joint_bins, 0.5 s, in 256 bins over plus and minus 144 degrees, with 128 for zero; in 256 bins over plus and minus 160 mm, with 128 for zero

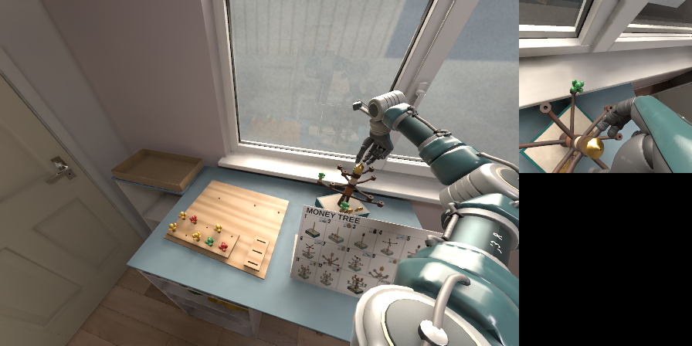R joints 73 87 -61 68 66 -96 74, 399 -675 1218, 3 32 -95, -11 -94 -32, 46, tips 14 15 124, 24 77 125, 6 77 125, -10 41 61, -22 40 56. Torso joints 886. Base. Head -30 40. Camera 126 -51 1617, 66 -38 -64, -50 -87 0

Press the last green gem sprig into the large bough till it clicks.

129 128 129 128 127 126 127 123 128 129 128 127 128 128 128 128 128 128 128 129 128 128 131 128 128 128 128 128 128
